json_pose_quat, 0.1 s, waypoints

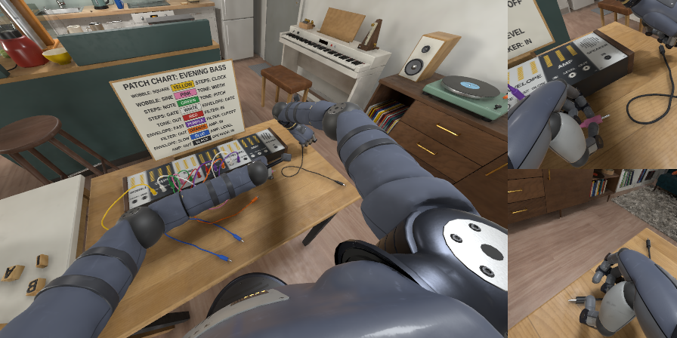R 609 -498 44, 22 -34 -91, -83 -55 0, 10, tips 17 29 107, 18 65 108, 6 43 74, -10 41 66, -21 39 60. L 496 -255 38, -2 -42 -91, -100 9 -2, 0, tips 18 -35 106, 19 -56 108, 6 -45 63, -10 -41 57, -22 -42 51. Base. Camera 121 -30 605, 58 -24 -78, -38 -93 0
{"right": {"position": [0.609, -0.498, 0.044], "rotation": [0.098, 0.861, -0.464, 0.182], "gripper": 0.010, "thumb": [0.017, 0.029, 0.107], "index": [0.018, 0.065, 0.108], "middle": [0.006, 0.043, 0.074], "ring": [-0.010, 0.041, 0.066], "little": [-0.021, 0.039, 0.060]}, "left": {"position": [0.496, -0.255, 0.038], "rotation": [0.152, 0.657, -0.722, 0.152], "gripper": 0.000, "thumb": [0.018, -0.035, 0.106], "index": [0.019, -0.056, 0.108], "middle": [0.006, -0.045, 0.063], "ring": [-0.010, -0.041, 0.057], "little": [-0.022, -0.042, 0.051]}, "base": [0.000, 0.000, 0.000]}

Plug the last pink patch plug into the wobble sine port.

{"right": {"position": [0.609, -0.497, 0.045], "thumb": [0.017, 0.029, 0.106], "little": [-0.022, 0.039, 0.059]}, "left": {"position": [0.477, -0.227, 0.058], "rotation": [0.141, 0.547, -0.797, 0.213], "thumb": [0.019, -0.042, 0.102], "index": [0.020, -0.049, 0.104], "ring": [-0.010, -0.042, 0.056], "little": [-0.021, -0.041, 0.052]}}
